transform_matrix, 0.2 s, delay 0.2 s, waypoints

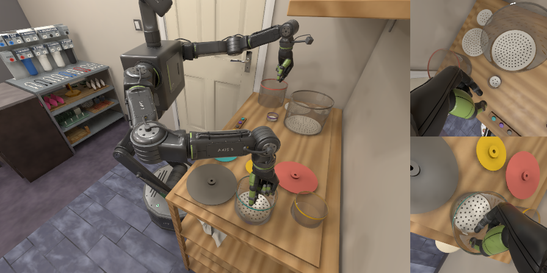R 499 -452 95, -13 -59 -80, 39 71 -59, 4, tips 16 32 124, 16 59 125, 7 45 66, -10 41 59, -22 40 54. L 598 172 259, -32 -40 -86, -53 -68 51, 3, tips 15 -34 124, 16 -60 126, 7 -43 74, -10 -40 66, -22 -39 59. Base. Camera 436 -818 635, -19 76 -62, 98 22 -3
right matrix: -0.911 0.391 -0.133 0.499 0.389 0.706 -0.591 -0.452 -0.137 -0.591 -0.795 0.095; gripper: 0.004; thumb: 0.016 0.032 0.124; index: 0.016 0.059 0.125; middle: 0.007 0.045 0.066; ring: -0.010 0.041 0.059; little: -0.022 0.040 0.054
left matrix: 0.787 -0.531 -0.316 0.598 -0.618 -0.675 -0.403 0.172 0.001 0.512 -0.859 0.259; gripper: 0.003; thumb: 0.015 -0.034 0.124; index: 0.016 -0.060 0.126; middle: 0.007 -0.043 0.074; ring: -0.010 -0.040 0.066; little: -0.022 -0.039 0.059
base: 0.000 0.000 0.000

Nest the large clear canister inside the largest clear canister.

right matrix: -0.911 0.390 -0.136 0.499 0.390 0.706 -0.591 -0.451 -0.135 -0.592 -0.795 0.097; gripper: 0.003; thumb: 0.016 0.033 0.124; middle: 0.007 0.044 0.071; ring: -0.010 0.039 0.063; little: -0.021 0.038 0.057
left matrix: 0.787 -0.534 -0.309 0.598 -0.617 -0.677 -0.401 0.172 0.004 0.506 -0.862 0.259; thumb: 0.015 -0.033 0.125; little: -0.021 -0.039 0.058
